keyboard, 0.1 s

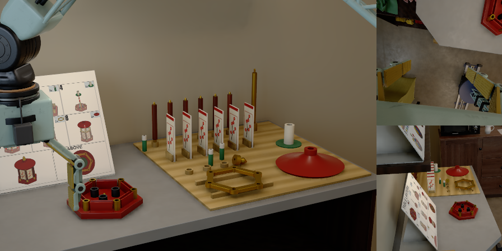R -315 547 1093, 0 100 0, 90 0 44, 176. Camera 675, 0 31 95, 100 0 0

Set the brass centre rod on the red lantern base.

> f9
